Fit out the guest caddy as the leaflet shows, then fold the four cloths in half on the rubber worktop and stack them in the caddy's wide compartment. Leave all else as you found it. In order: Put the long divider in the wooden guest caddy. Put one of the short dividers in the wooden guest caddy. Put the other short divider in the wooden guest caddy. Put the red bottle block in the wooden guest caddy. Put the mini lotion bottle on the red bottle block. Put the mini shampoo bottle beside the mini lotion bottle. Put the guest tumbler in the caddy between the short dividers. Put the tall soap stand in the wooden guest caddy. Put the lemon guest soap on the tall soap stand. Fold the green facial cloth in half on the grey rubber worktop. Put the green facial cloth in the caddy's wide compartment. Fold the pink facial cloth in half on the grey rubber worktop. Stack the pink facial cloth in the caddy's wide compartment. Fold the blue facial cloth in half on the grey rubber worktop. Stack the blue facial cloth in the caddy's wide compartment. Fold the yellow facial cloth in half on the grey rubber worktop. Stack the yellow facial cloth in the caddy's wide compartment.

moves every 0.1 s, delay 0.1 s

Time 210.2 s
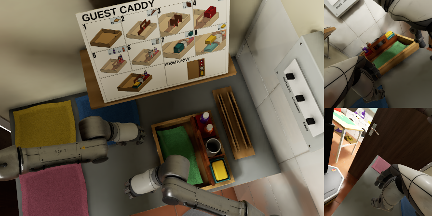C570 R481780271493600498403492475035t514525634i525577635m507576635r489577631e582744236 L470780315496600499403496475034t514475634i525424636m507424635r489423632e384684268

R451506482 L452506481498500505500e471496486
R450508482501500499500 L452508482499500505500e471498485
R451510482 L452510482498500505500e472501485
R453512482 L453510482498500504500e475500485
R456513483501500500500 L456511483498500504500e477501485
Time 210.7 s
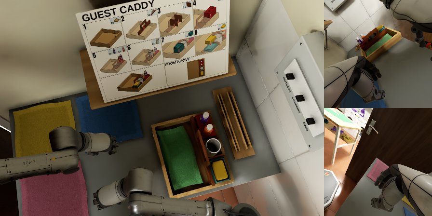C570 R454784262495600498403494475035t514525634i525577635m507577635r489577631e561751243 L443784306488599497404487475035t514475634i525423636m507423635r489423631e366681259

R459513484 L460512484499500505500
R464513486500500499500 L465512486499500505500
R469514488 L471512488498500505500
R476513491501501500500 L477512490498500505500
R483512493 L483511492499500504500
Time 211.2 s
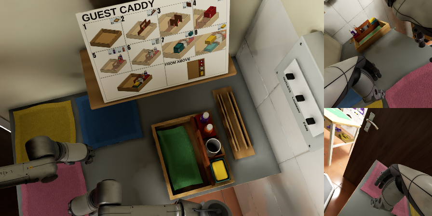C570 R432792254497600498403496475035t514525634i525577635m507577635r489577631e541756245 L421791299480598495405479476035t514475634i525423636m507423635r489423631e355682251

R488511494501500500500 L488510494
R490512495 L491510495
R491511495 L492511496e499506501
R493512496 L492512496e501504502
R494512496 L494512496e502506503
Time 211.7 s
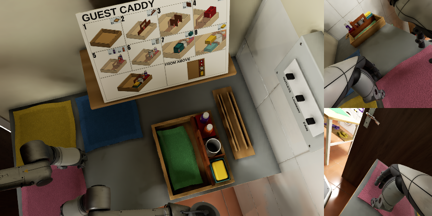C570 R424799252497600499403497475035t514525634i525577635m507577635r489577631e534760244 L413797296477597494406476476035t514475634i525423636m507423635r489423631e352684250

R496511497 L496511496e500509502
R499509498 L499509498
R500507499 L500507498
hold
R501501499
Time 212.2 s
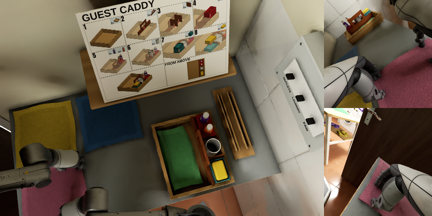C570 R422805251497600499403497475035t514525634i525577635m507577635r489577631e532762242 L410803295477597494406476476035t514475634i525424635m507424635r489423631e352687250

hold
hold
R506501500 L506500500m500499500
R512501502 L512500501
R519501504 L519500503i501498500
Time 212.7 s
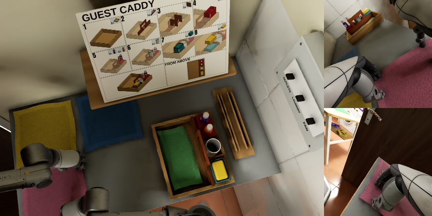C570 R423805251497600499403497475033t515528633i525578635m507577635r489577631e534762242 L412804296477597494406476476033t514475634i524426635m507425635r489423631e354688251

R525500506t499496501 L524499505
R527500506t499495501 L526499506i501496501m500497501
R526500506t499494502i499498500 L525499506i501496501e519501514
R525501506 L524499505i500495501e518502513
R526501506t499494501 L524500504m500497501
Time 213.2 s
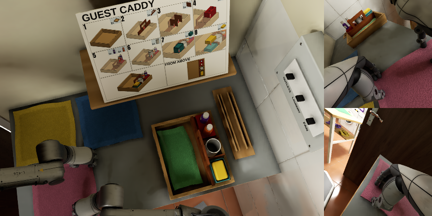C570 R436805254496600499403496475032t515528634i524577636m507577635r489577631e545761241 L425803299477597494406476476034t514475634i525425635m507424635r489423631e362689258

R527501506t499492501i500498500 L524500504
R527501506 L525499505
R527501506t499491501 L526500506
R527501506i500498499 L524500505i500500499m500501500
R526501506t498491500 L523499505i500502500
